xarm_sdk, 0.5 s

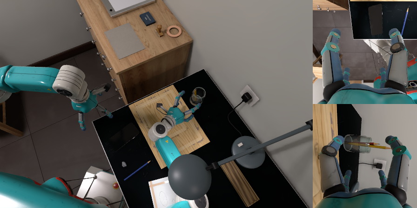R 623 -354 101, 86 -43 -28, -14 -72 68, 116, tips 0 -65 123, 65 0 123, 0 65 123, -65 0 123. L 419 -13 269, 0 0 -100, 0 -100 0, 126, tips 0 73 123, 73 0 123, 0 -73 123, -73 0 123. Camera 224 -321 956, 39 12 -92, 29 -96 0
right.set_servo_cartesian([622.7, -354.3, 101.4, 112.1, -42.6, 48.2])
right.set_gripper_position(784)
right.move_thumb(0.0, -65.1, 123.4)
right.move_index(64.7, 0.0, 123.1)
right.move_middle(0.0, 64.7, 123.1)
right.move_ring(-64.7, 0.0, 123.1)
left.set_servo_cartesian([418.5, -12.5, 268.8, -180.0, 0.1, 0.0])
left.set_gripper_position(850)
left.move_thumb(0.0, 72.7, 123.1)
left.move_index(72.8, 0.0, 123.1)
left.move_middle(0.0, -72.8, 123.1)
left.move_ring(-72.8, 0.0, 123.1)

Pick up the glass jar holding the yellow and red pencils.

right.set_servo_cartesian([682.1, -384.7, 69.7, 112.2, -42.6, 48.3])
right.move_thumb(0.0, -65.0, 123.4)
right.move_index(65.0, 0.0, 123.6)
right.move_middle(0.0, 65.0, 123.6)
right.move_ring(-65.0, 0.0, 123.6)
left.set_servo_cartesian([418.5, -12.5, 268.8, -180.0, 0.0, 0.0])
